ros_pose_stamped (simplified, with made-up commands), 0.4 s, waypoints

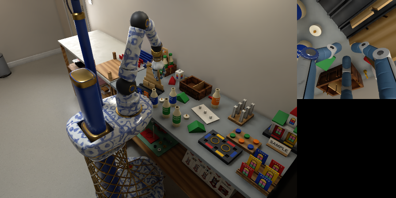R 416 152 146, 6 3 -100, 85 52 7, 21, tips 0 -19 147, 16 9 147, -16 9 146. Base. Camera -421 -855 947, 47 64 -60, 79 -62 -4
pose: {position: {x: 0.4155, y: 0.1516, z: 0.1459}, orientation: {x: 0.487, y: 0.873, z: 0.026, w: 0.021}}
gripper: {position: 0.0215}
thumb: {thumb_x: 0.0000, thumb_y: -0.0190, thumb_z: 0.1468}
index: {index_x: 0.0161, index_y: 0.0095, index_z: 0.1467}
middle: {middle_x: -0.0160, middle_y: 0.0095, middle_z: 0.1463}
base: {forward: 0.0000, left: 0.0000, turn_left: 0.000}

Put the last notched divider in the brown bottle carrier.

pose: {position: {x: 0.3874, y: 0.2435, z: 0.1229}, orientation: {x: 0.636, y: 0.770, z: 0.042, w: 0.034}}
gripper: {position: 0.0217}
thumb: {thumb_x: 0.0000, thumb_y: -0.0185, thumb_z: 0.1468}
index: {index_x: 0.0160, index_y: 0.0097, index_z: 0.1468}
middle: {middle_x: -0.0162, middle_y: 0.0095, middle_z: 0.1464}
base: {forward: 0.0000, left: -0.0001, turn_left: 0.000}
